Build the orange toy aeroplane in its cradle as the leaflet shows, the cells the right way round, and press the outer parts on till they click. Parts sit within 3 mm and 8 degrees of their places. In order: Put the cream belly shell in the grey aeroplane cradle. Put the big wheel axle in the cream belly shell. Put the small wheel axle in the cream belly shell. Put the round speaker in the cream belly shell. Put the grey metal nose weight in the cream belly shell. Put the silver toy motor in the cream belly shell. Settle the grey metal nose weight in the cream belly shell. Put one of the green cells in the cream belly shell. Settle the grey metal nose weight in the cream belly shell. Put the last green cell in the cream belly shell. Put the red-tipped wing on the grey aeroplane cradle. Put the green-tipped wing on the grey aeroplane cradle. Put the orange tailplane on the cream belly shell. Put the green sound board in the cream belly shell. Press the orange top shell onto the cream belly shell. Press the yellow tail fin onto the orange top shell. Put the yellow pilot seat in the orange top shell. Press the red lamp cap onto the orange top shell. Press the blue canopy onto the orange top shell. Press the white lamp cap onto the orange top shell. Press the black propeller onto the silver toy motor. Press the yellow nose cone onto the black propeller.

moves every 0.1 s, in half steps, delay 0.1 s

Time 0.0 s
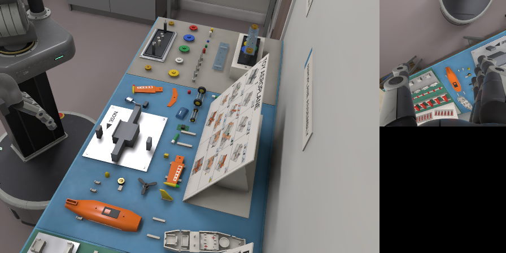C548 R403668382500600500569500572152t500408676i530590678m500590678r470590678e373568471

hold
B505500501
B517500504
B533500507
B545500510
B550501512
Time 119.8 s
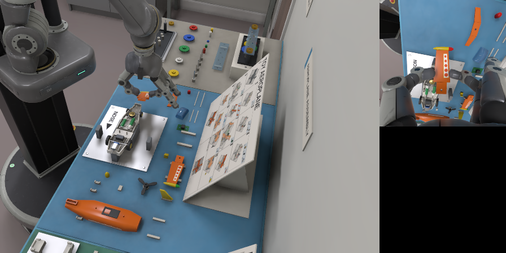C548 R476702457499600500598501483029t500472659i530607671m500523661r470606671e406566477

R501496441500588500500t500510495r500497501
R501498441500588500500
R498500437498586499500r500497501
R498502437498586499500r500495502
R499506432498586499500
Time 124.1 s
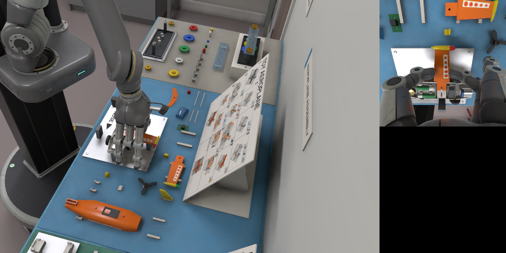C548 R475712421510599499472502404031t500470659i530601674m500524660r470595676e423571473

Rt500497500i500513492m500506500r500516491
Rr500517491
R500500500i500514489m500501500r500516490
Rr500513491
Ri500509493r500511491
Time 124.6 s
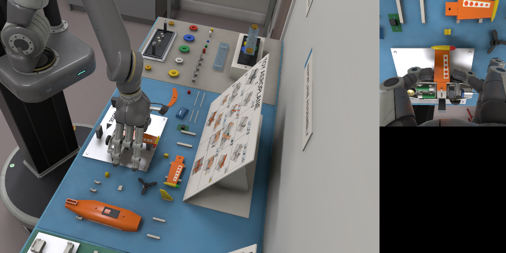C548 R475712421510599499472502404042t500466658i530613667m500531660r470612667e423571473

Ri500509492r500508493
Ri500509492r500505496
Ri500505496
R500492500t500501499i500505496
R500478500i500504496
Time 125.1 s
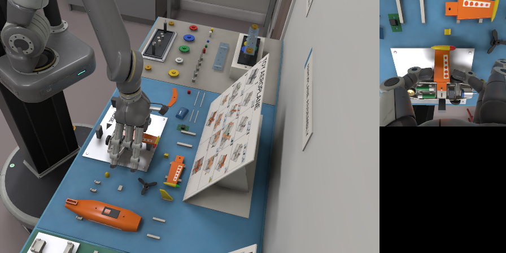C548 R475712421510599499472502404042t500466659i530621660m500531660r470625657e423571473

R502456497500510500500i500502498
R508432491503528502500i500502498
R522420481505548503500i500504496e484494518
R538424463507566504500i500504496
R553444451506576506500
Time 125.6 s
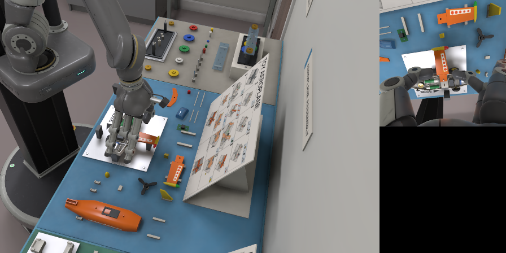C548 R479696418509600499447504415041t500467658i530622659m500531660r470625657e418569476

R562468442506580506500
R564494439506580506500
R562520438504580505500
R558546445502578504500
R549568453502574504500
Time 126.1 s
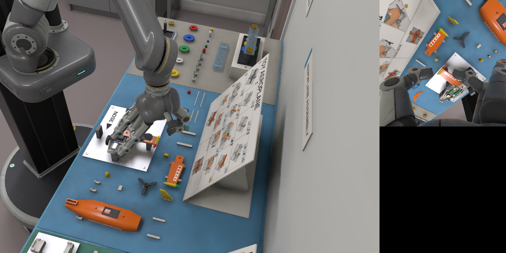C548 R495693402502600499403502476041t500467658i530622659m500531660r470625657e446584477

R536578464502564501500
R520578477500548500500
R509562489498530499500
R503542495498514499500
R499524497
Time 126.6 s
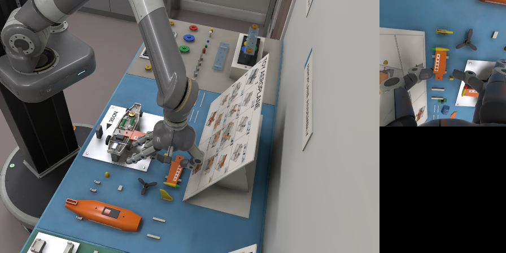C548 R502710396500600500402499522041t500467658i530622659m500531660r470624657e460598474

R498510499
hold
hold
hold
R502514501
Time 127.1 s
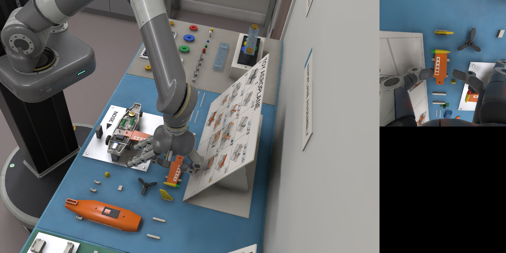C548 R502713395500600500403500523041t500467658i530622659m500531660r470625657e461600474

R502528501
R500532500
R498526499
R498520499
R500514500
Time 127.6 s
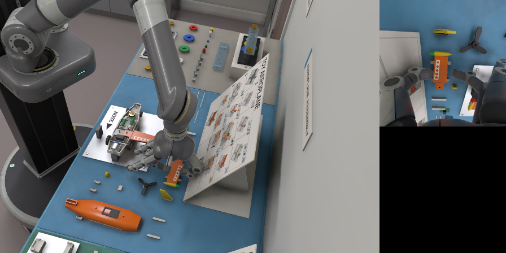C548 R502720396500600500403500523041t500467657i530622659m500531660r470625657e464603473

R502506501t500499501
hold
hold
Rt500505500i500503497m500495500
Rt500506500
Rm500495500
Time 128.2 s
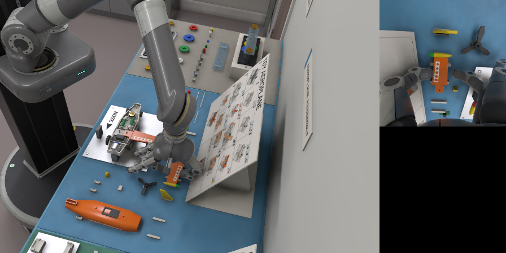C548 R502721396500600500403500523038t500468658i530622660m500530660r470625657e464603473

Rt500504500i500503497m500495500
Rm500495500
Rt500502500m500495500
Rt500503500m500495500
Rt500499499m500498499
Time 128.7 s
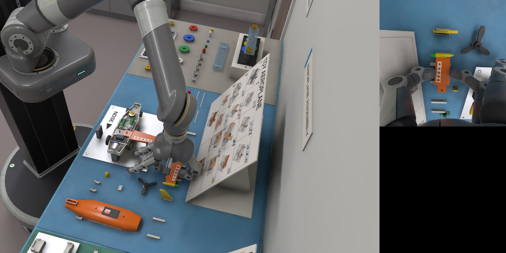C548 R502721396500600500403500523027t500473659i530621661m500523661r470625657e464604473

Rt500501498i500502498m500495497r500498502
Rt500503497i500498502m500493496r500494505
R500494500t500504497i500494505r500491508
R500484500t500506498i500492506m500492497r500491507
R497468501500490500500i500492506r500492506
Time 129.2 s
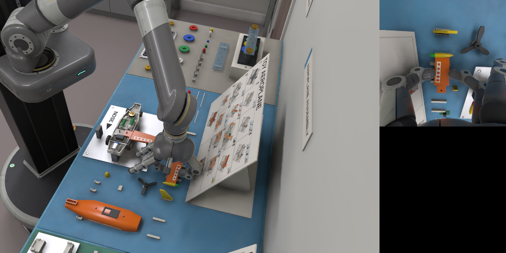C548 R502720396500600500403500523027t500472658i530617664m500522660r470618663e464603473

R496454502500474500500i500494504r500492506
R490444505500452500500i500495504r500492505
R480444513500430500500i500496503r500492505
R469450518502416501500i500495503r500496503
R464458519501408503500i500498501r500494503
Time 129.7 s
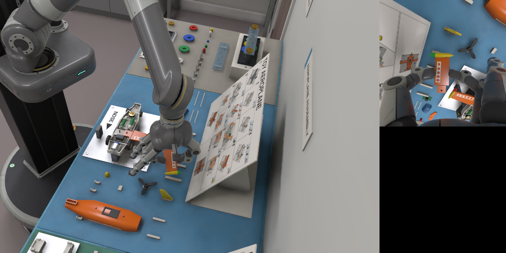C548 R498706398500600500404500470027t500472658i530607671m500523660r470606671e451589472

R462466521499408502500r500496502
R462472525500408500500i500498501r500501499
R460478524502408501500
R461482523502408501500i500496502e445468493
R461486523501410503500
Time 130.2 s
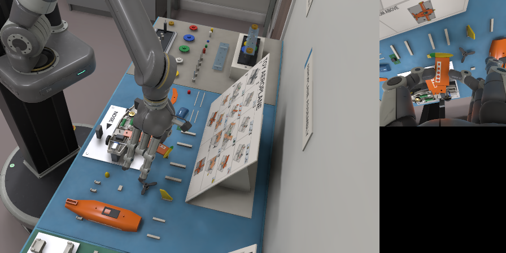C548 R487699405501600499464500407027t500472658i530604673m500523660r470602674e433577469

R460488524501410503500i500497501
R460488524502408501500i500497501
R460490524502408501500i500496502
R461492523500408500500i500495502
R461496523499408502500
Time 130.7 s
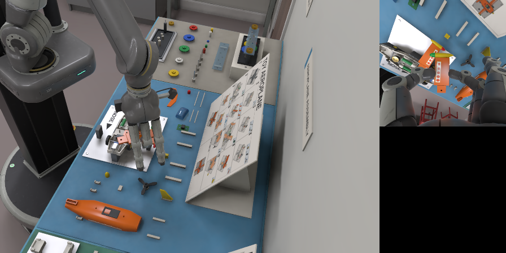C548 R476696411501600500550499413027t500472658i530598675m500523660r470603674e418570468

R459496523501408503500
R460498524501408503500
R460498524502408501500
R460500524502408501500
R458502525500408500500
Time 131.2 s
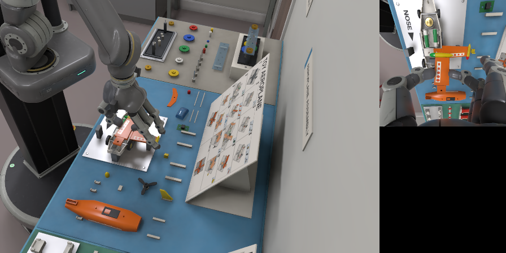C548 R465695418500600500599500485027t500472658i530595676m500523660r470603674e405566468

R458504525499408502500
R456506526501410503500
R456510526501408503500
R454516527500408500500
R453520529500410500500
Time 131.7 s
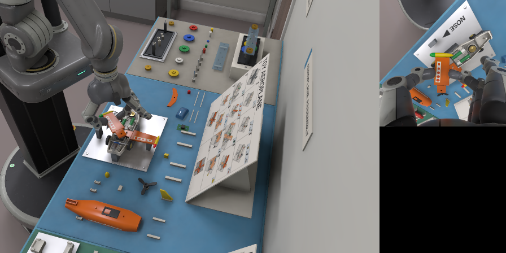C548 R453698425500600500573500568027t500472658i530595676m500523660r470603674e393564471

R458524525501418503500
R465528520501432503500
R476530515500452500500
R487526508500474500500
R495518504500490500500
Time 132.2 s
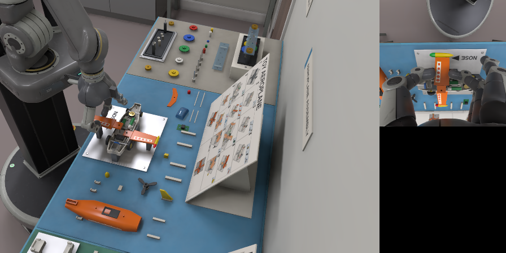C548 R444705430500600500526500597027t500472658i530595676m500523660r470603674e391564472

hold
R497502501
hold
hold
R502502497501502506500
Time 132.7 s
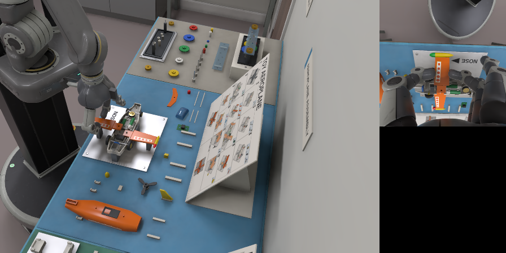C548 R444706431500600500525500597027t500472658i530595676m500523660r470603674e392564471

R503502495502504508500
R504504498501504506500
R503504499
R500506500
R501506498
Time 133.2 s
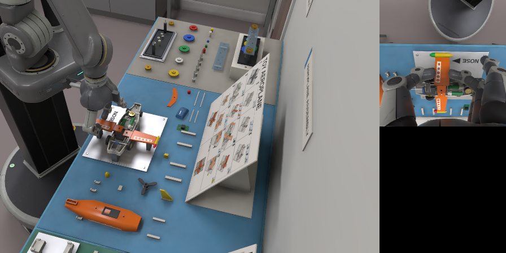C548 R445708430496600501527501596027t500472658i530595676m500523660r470603674e396565470

R500504500
R497502501
R497504501
R500504500
R500506500
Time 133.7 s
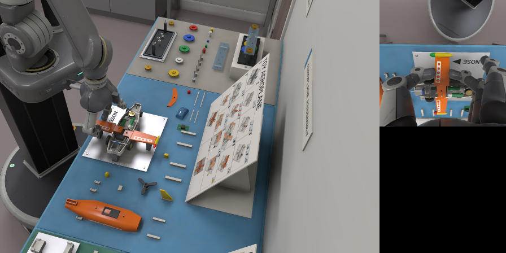C548 R444709430496600501527501596027t500472658i530595676m500523660r470603674e397565470

R500510500
R500512500
R500510500
R500506500
hold
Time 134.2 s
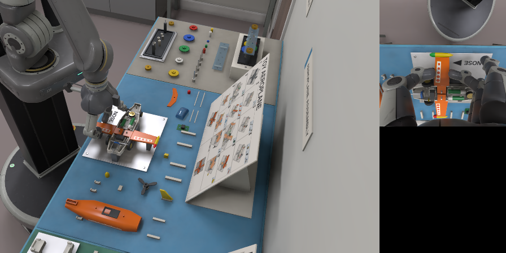C548 R444711430496600501527501596027t500472658i530595676m500523660r470603674e400565469

hold
hold
Rt500503499m500496498r500503498
Rt500500499m500499500r500501500
Rt500498500m500502500
Rt500497500m500503500
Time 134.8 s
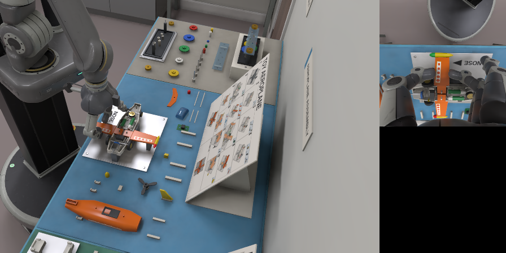C548 R444711430496600500527501596027t500472658i530595676m500523660r470602674e400565469

Rt500497500m500504500
Rt500499500i500512494r500509494
Ri500517491r500513491
Ri500517490
Rt500501500i500516489r500511492
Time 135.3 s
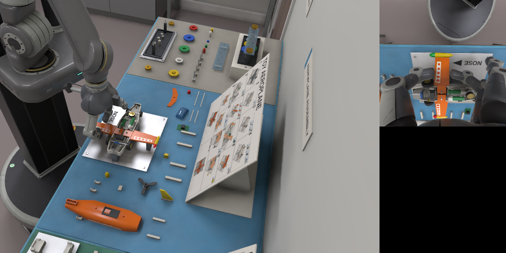C548 R444711430496600500527501596033t500470658i530608670m500526660r470612668e400565469

Ri500514490r500510491
R500498500i500511492r500508493
R500494500r500506495
R500488500i500502498
R500484500
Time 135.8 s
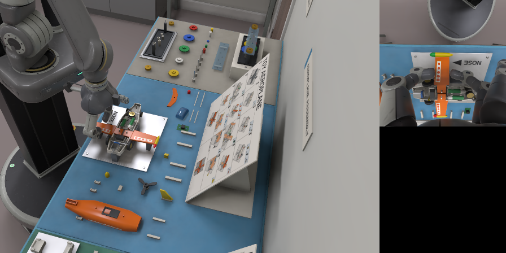C548 R444710430496600500527501596033t500471658i530624658m500527660r470625657e398565470

R500484500
R500488500
R500492500
hold
hold
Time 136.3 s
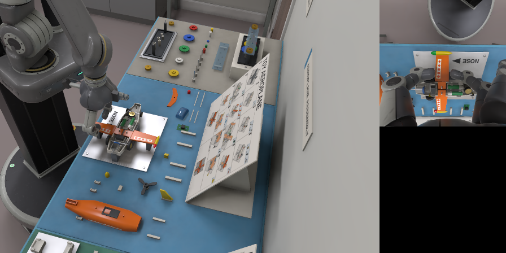C548 R445707430496600500527501596033t500471658i530624657m500527660r470625657e395564470

hold
R502494504500510500500m500498499
R509488508500526500500t500503499i500498502m500495498r500498501
R520484518497548501500t500501500i500501500m500499500r500499500
R532482528497566501500t500503499i500498501m500497499r500499501
R536484533498576499500t500502500i500501499m500499501r500502498
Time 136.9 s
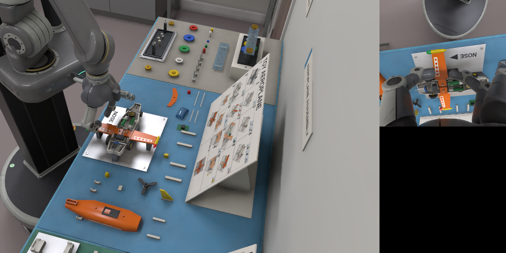C548 R447705432496600500546501589028t500472658i530624658m500524659r470623658e394564471

R537488534498578499500t500501500i500501499m500498500r500501500
R536492533498580499500m500500501
R535496535498580499500t500501500m500499500
R536496533498582499500t500502500r500501498
R534496532498584499500i500502498m500497499r500500499
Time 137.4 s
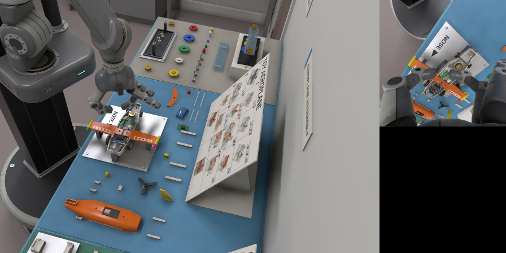C548 R457702441497600500594503533026t500473658i530622659m500523660r470624658e395564473

R534498532498582499500i500503497m500500501r500501499
R532500531498584499500m500501500
R532500531498584499500i500504496
R532500531498584499500m500501500
R532500531498584499500
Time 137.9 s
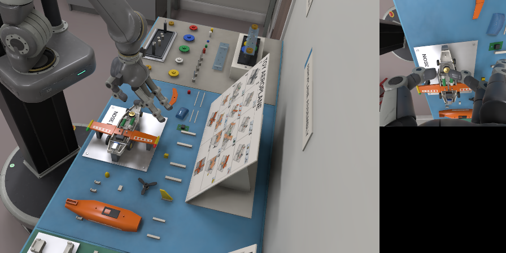C548 R467702451497600500585502447024t500475658i530622659m500523660r470625657e401565473

R532502531498584499500i500504496e523502513
R532502531499584497500
R534504532499590497500
R534504529498588499500
R535504530498588499500
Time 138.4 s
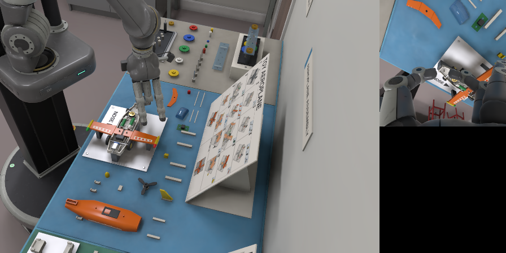C548 R475702459498600500526501404025t500475658i530622659m500523660r470625657e406566476

R536506533498588499500
R535508535499588497500
R536508533499588497500
R536510533498588499500
R537512534498590499500
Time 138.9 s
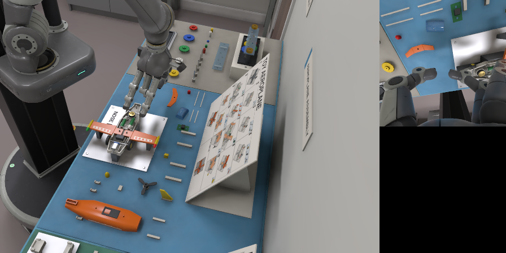C548 R486704468499600500438499422025t500475658i530622659m500523660r470625657e416569481

R540516538499592497500
R540520538499590497500e539518540
R539526535501584498500
R532530531501574498500
R525532521499556497500
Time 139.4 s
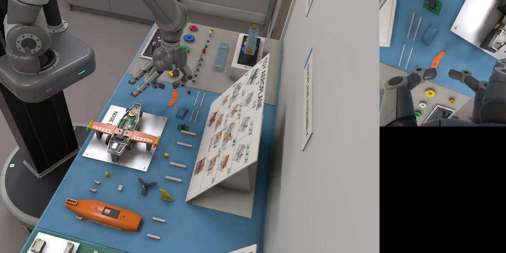C548 R497710479499600500400499495025t500475658i530622659m500523660r470625657e427574491

R513530513499530497500
R506522506500512500500e515512517
R500510500e507506512
hold
hold
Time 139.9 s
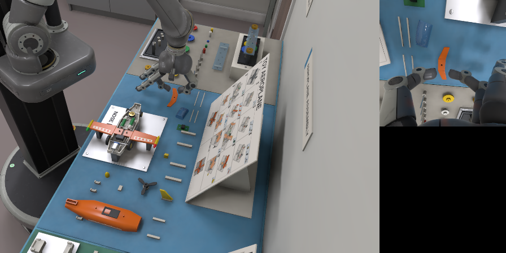C548 R500716481499600500401499517025t500475658i530622659m500523660r470625657e432577495

hold
R502514501e508508510
R502528501501500498500e517516521
R502530501
R500526500
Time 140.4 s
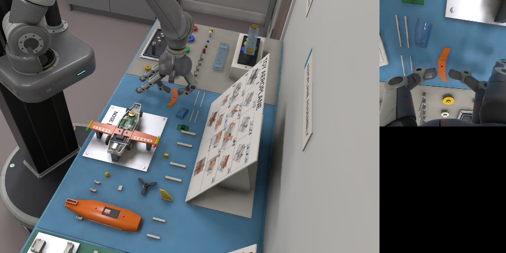C548 R500719481500600500401500516025t500475658i530622659m500523660r470625657e433579498

R498520499
R500512500
R500506500
hold
hold
